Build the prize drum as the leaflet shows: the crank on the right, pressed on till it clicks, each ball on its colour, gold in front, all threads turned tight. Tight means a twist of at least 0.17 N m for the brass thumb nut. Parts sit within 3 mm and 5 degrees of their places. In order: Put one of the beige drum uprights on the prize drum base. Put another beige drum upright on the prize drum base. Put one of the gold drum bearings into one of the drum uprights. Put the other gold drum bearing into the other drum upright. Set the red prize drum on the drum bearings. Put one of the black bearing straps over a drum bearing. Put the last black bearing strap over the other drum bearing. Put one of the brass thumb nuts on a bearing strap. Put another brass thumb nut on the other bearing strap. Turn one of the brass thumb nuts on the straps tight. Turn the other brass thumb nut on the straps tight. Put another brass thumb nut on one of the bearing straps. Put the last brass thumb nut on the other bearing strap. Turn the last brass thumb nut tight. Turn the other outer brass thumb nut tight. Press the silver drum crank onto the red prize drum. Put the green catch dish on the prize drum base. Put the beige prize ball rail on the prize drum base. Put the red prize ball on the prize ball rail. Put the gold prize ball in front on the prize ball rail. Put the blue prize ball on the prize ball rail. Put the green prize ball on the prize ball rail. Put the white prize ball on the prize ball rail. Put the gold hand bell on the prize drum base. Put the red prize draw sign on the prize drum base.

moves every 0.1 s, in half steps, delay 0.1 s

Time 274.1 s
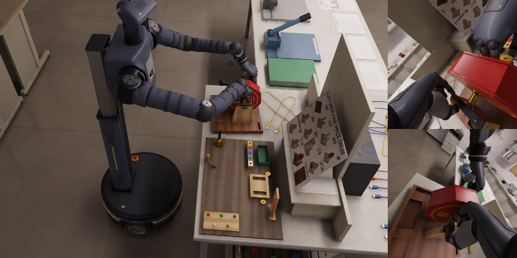C546 R563834630500600499539501592010t515528624i515563626m506543574r490540566l479539559e512770543 L578834667500600500411500545009t516471624i515437625m506456573r490460564l479461558e490802718

R497498499499558498500t501512498i501493498m500500497r500500497l501500497e502482493 L497498499500558500500i502516495m500500497r500500497l501499498
R498500501500562500500t503510498i501492498m500500497r500500497 L497498499500562500500t498486496m500500497r500500497l500500498
R500500500502566499500m500500497l501501498e502508510 L500498500500564500500m500500497r500500497l500500498
R502498499502564499500t506511497i501489497m500500497r500500497l500500498 L503498501497564499500
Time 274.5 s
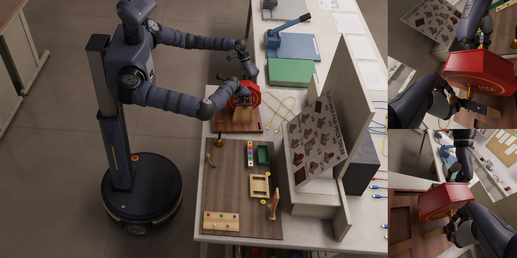C546 R563834630500600499574501567008t511531624i516564626m506543570r490540562l479539556e512767542 L578834667500600501439499579008t518470624i516439625m507456569r491460561l479460555e493799718

R502498499500544500500t508513496i501488496m500500497r500500497l500500498 L503498501497542499500t496486496i502513496m500500497r500500497l500499498
Rt510515496i501486496m500500497l500500498 L501498502500516500500
Rt506515495i502485495m500500497r500501497l500501498 L500500500t495486496i502510497m500500497r500499498l500499498
Rt505515495m500500497l500501498 Lt498490497i501507498m500500497
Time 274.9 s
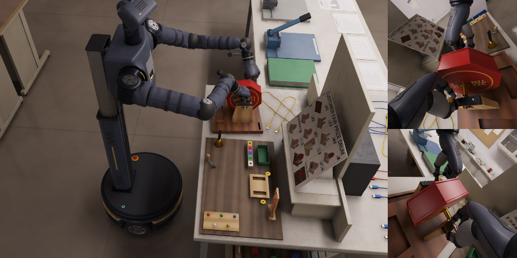C546 R563834630500600500589500546007t514532624i515563625m506543566r490540559l479540553e512768545 L578834667500600500461500592000t516463622i517449622m507456566r491460558l479460553e498796715

Lt501493498i501506498r499499499l500499499
Rt503507498i501492498 Lt500495499i500504499m500500499r499499500
Rt500499500i500500501m500500502r500499501l500499501 L503502501500500500500t500503500i499495501m500500504r500501502l500500502
R496500501501484502500t500498500i500502500m500500502 L501502502500488500500t499511502i498485503m500501505r500501506l501502505
R496502501501454502500t500497500i500502500 L501502502500468500500t499514502i498482503m499501509l501503505
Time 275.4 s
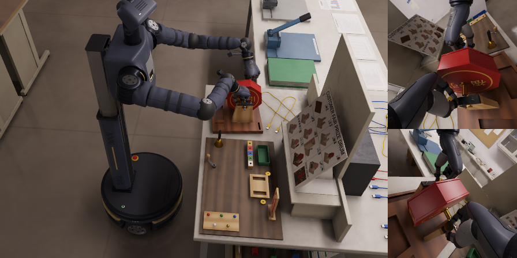C546 R563834630500600499589500546008t514531624i515564626m506543564r490541557l478540552e513768545 L578834667500600500461500592000t516462622i517449623m507456564r490459558l478459552e498796715

R498504501500434500500t500496500i500502499e502480489 L501502502500454500500t499514502i498482502l500501505
R500502500500432500500t500496500i500502499 L502500499500454500500t498509501i499492501m500500505r500500502l500500504
R502500499500436500500 L502500499500456500500i500498500r500500502l500500502
R502498499500436500500t501498500i500501500m500500502r500500502l501500502 L500500500500464500500t500499500i500501500r500500502
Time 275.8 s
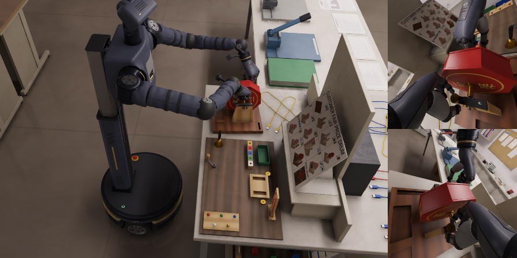C546 R563835630500600499562501578013t513527624i515568625m507543566r490540558l478540553e513766542 L578834667500600500436500577018t515477624i515430625m506457573r490460563l479461558e493798718

R499498498500434500500m500500505r500500503l501499502 L500500500500482500500
R499500498501432502500m500500503r500499503l500500505 L500500500t500497500r500499501
R500500500503452501500m500500502r500500502l500500504
R499500503502480499500m500500502r500500502 Lt500499500
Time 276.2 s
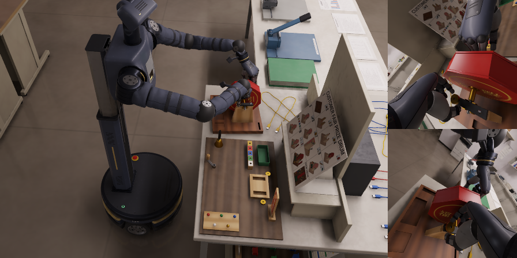C546 R563834630500600499517501598016t514526624i515569625m507543569r490540561l479539555e512772546 L579834667500600500424500565017t515476625i515430626m507457574r490460565l479461559e492799719

Rr500500502l500500502
Rm500500502r500500502 L497498499
Rt501500500i500499500m500501503r500501503 Lt500498500i500502500
R501500502t501504500i500495500 Lt500495500i500505500
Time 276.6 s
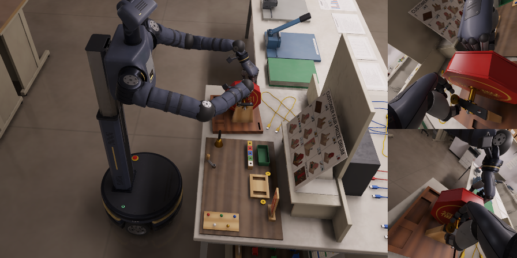C546 R563834630500600500509500600016t514526624i515569625m507543571r490539564l478539559e512774548 L578834667500600500425500566016t515475625i515430625m507457574r490460566l479461559e492799719

R501500504 Lt500495500i500505500
R500500504i500495500 L498500501t500498500i500506500
Rt500498500i500495500 Lt500500499i500506500
R500500500500502500500i501495500 Lt500497499i500503499
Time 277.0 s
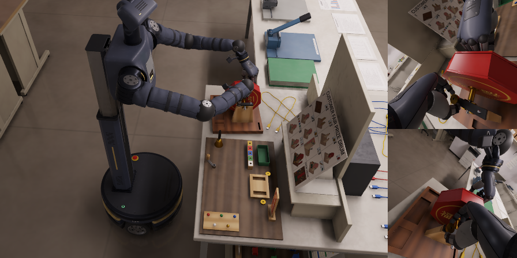C546 R563834631500600500509500600012t515527624i515565625m507544574r490540566l478539559e512774548 L578834667500600500425500566012t515472625i515435626m507457574r490460566l479461559e491799719

R500500500t501505499i501496499 L500500500501502502500t501491498i501507498m500500499r500500499l500500499
R499500498500520500500t501513497i501492497m500500498r500500498l501500498 L500500500503520501500t501485497i502511496m500500497r500500497l501500497
R500500496500544500500t502519495i502488495m500500497r500500497 L500500500500544500500t501484496i502514496
R500500496500558500500t502516496l501501497 L500498500500558500500m500500497r500500497l501499497
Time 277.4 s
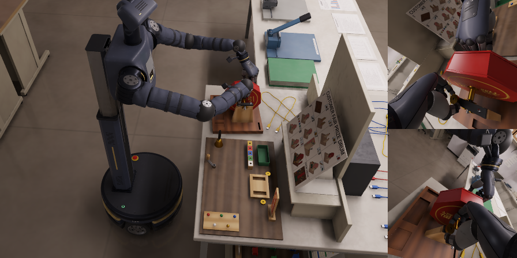C546 R563834631500600500515500599012t515527624i516562625m507544573r490540565l478539559e512773547 L578834667500600501429499570010t515471624i515436625m507457573r490460564l479461558e492799719

R500500496500562500500t502510498i501492498m500500497r500500497 L501498497500562500500t500489497i502511497m500500497r500500497l501499497
R499498498500564500500t503507499i501493498m500500497r500500497l501500498 L501500497500564500500t498494499i501508498m500500497
R499498498500564500500m500500497l500500498 L499498498500564500500m500500497r500500497l500500498
R500500500500546500500i500493498m500500497r499500497l500500498 L497498499500544500500t495494498m500500497
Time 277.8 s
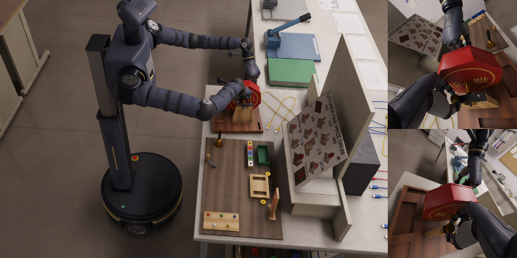C546 R563834630500600499557501582009t513529624i516563625m507544569r491540562l479540556e512766542 L578834667500600501468499595008t518470624i515437626m507457569r490460561l480460554e499795714

R500500500m500500497l500500498 L500500500500518500500t495492497i501509497m500500497r500499498l500499498
R500500500500504500500t504509498i500492498m500500497r500501497l500501498 Lt497490497i502509497m500500497r500499498
Rt505511497i501490497m500500497l500501498 Lt499489497i502510497l500499499
Rt506512497i502489497m500500497r500501498l500501498 Lt499487496i502511496m500499498r499499498l500499499
